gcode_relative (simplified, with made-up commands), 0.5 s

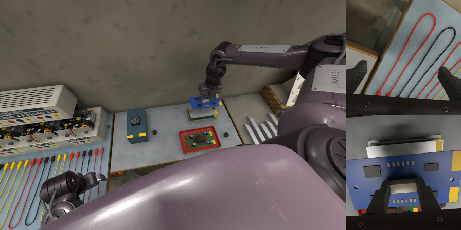R 467 -388 175, 0 0 -100, -24 -97 0, 39. L 278 289 132, 10 15 -98, -18 97 13, 110. Base. Camera 117 -29 748, 49 -21 -85, -39 -92 0

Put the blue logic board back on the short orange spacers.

T1 G91 G1 X2.3 Y-8.1 Z-30.6 A0.0 B-0.2 C-0.5 S30.8
T2 G91 G1 X0.3 Y0.0 Z-0.1
